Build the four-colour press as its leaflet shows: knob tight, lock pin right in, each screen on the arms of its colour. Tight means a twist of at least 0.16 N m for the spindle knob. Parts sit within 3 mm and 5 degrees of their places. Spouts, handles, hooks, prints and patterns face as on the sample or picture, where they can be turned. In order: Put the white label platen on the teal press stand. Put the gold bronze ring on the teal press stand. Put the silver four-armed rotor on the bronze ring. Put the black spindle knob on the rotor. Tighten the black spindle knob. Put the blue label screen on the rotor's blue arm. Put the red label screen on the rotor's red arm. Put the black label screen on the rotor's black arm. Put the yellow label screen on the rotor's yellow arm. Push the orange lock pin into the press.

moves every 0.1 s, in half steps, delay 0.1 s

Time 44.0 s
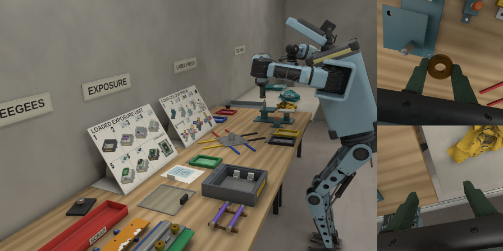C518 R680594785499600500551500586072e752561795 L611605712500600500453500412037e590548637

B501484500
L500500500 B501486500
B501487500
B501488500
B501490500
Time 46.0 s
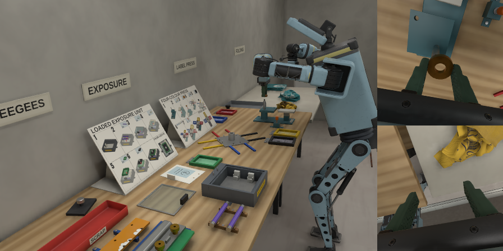C518 R685594797499600500551500586072e758561808 L616606725500600500453500412037e595549650

hold
L501502501
hold
hold
L499506501
L497510506
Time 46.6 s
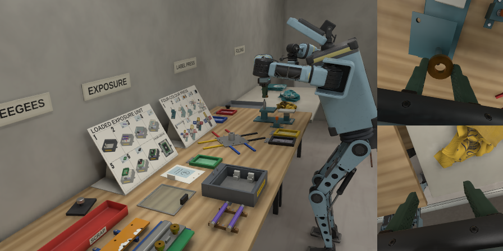C518 R685594797499600500551500586072e758561808 L617608725500600500453500412037e596550652

L496512507
L497512506
L499518501
L500522500
L500524500
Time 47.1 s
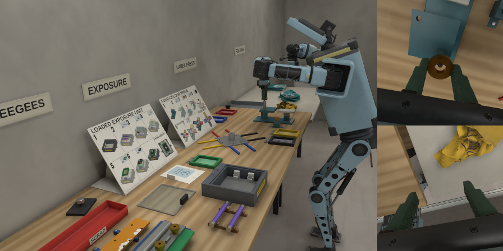C518 R685594797499600500551500586072e758561808 L617612727500600500453500412037e596552653

L500524500
L500516500
hold
hold
L500512500
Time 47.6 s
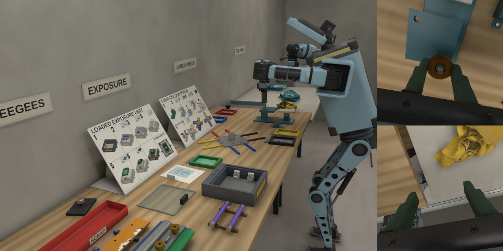C518 R685594797499600500551500586072e758561808 L617616727500600500453500412037e595555653

L500528500
L500542500
L500546500
L500544500
L500532500
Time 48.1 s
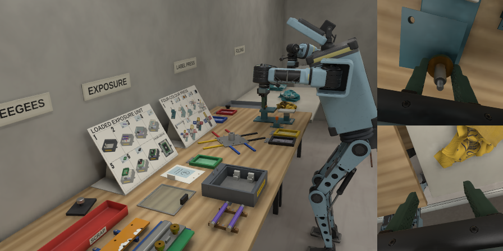C518 R685594797499600500551500586072e758561808 L617626727500600500453500412037e595559653

L500518500
hold
hold
hold
L500504500500500500516
hold
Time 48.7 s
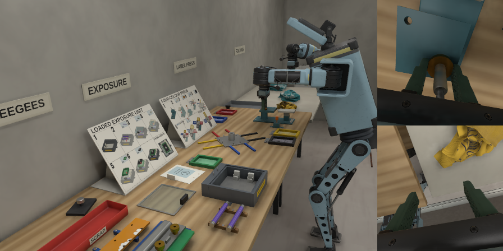C518 R685594797499600500551500586072e758560808 L616628727500600500453500412037e595562654

hold
hold
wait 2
R493498493497512500500 L501484501
R483496483493528499500 L500464500500500500508
R470494468487550499500 L496434496
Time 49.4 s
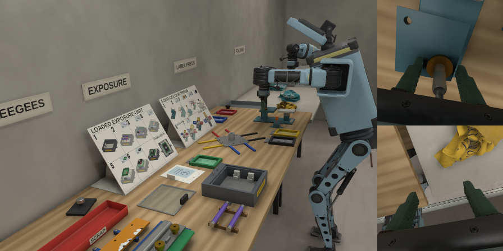C518 R684594796499600499554501584072e757561808 L617627727500600500453500412053e595561653

R458492457483568497500 L490416487
R453490451480578497500 L480420475500498500500
R450490448480582497500 L471442464499496499500e488462458
R450490448480582497500 L458472448499496499500
R449490450480582497500 L447498434499494501500
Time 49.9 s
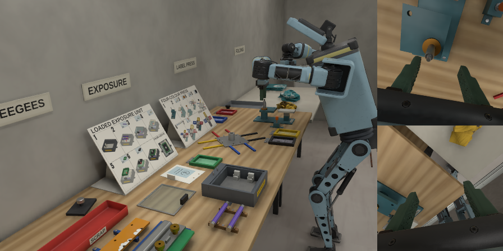C518 R672591783496598483596509528072e744561812 L611608720500600500455501411060e592550643

R446490450477584497500e470494505 L441516423500494500500
R446488450477584497500 L438524420500494500500
R449488453480580497500 L438526420500492500500
R454490458483574497500 L440526421500492500500
R466492469486556500500 L438524423500494500500
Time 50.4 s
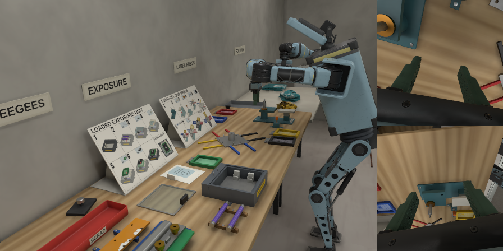C518 R658588770481594473587504452072e735559813 L595613699500600501461501408060e588554620

R477496480490536499500 L440524421497494500500e502508424
R487498490494518500500 L440524421497492500500
R496500499497506500500 L438524423500492500500
L438526423500494500500
L440526421500494500500
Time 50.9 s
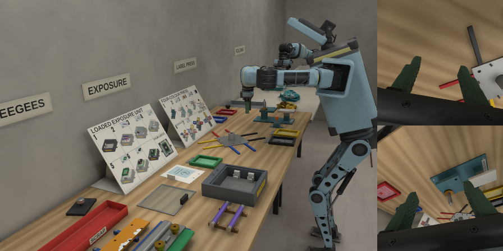C518 R653587766475593472573500432072e733559813 L580619679500600500466500406060e589557603

L440526421500492500500
L440524421499492501500e516508446
L437524422499494501500e515506456
L438524423500494500500e516508457
L441526423500494500500e515510464
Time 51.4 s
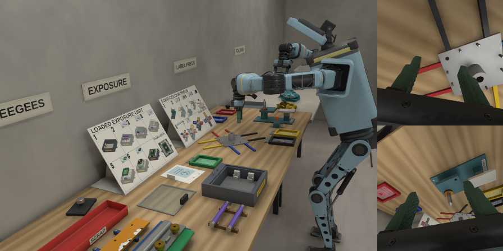C518 R653587766475593472573500432072e733559813 L563626657500600500472500404060e593561587

L443524427500494500500
L454516444499494501500
L471512464499496501500
R500500500 L486504483
hold
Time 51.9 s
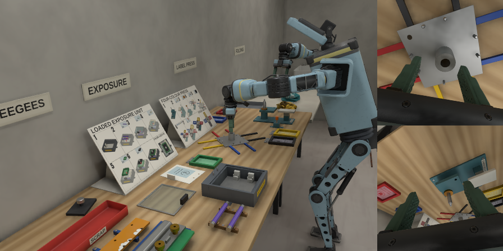C518 R653587766475593472573500432072e733559813 L550631640500600500477500403060e596563580

hold
L500510497
L500522494
L501532496
L501534499
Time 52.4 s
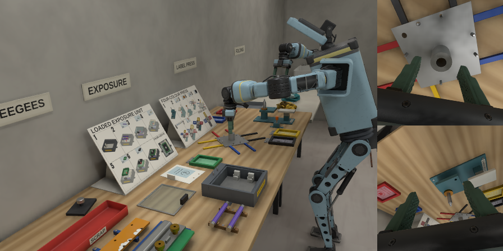C518 R653587766475593472573500432072e733559813 L549634639500600500477500403060e596564580

L500532500
L500526500
L500514500
hold
hold
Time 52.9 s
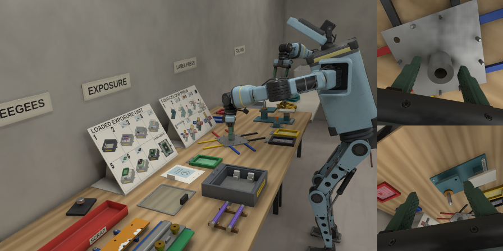C518 R653587766475593472573500432072e733559813 L549641639500600500477500403060e596567581

L500500500500500500467
hold
hold
hold
hold
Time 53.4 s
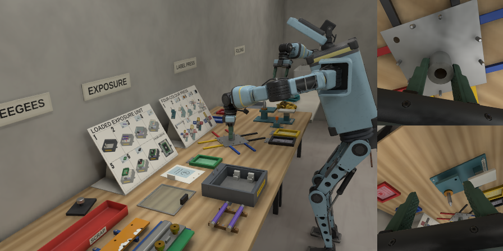C518 R653587766475593472573500432072e733559813 L549641639500600500477500403035e596567581

hold
L500480500500500500490
L503460503
L509438517501502501500
L523426531501508501500
L540434553500514500500e493472513
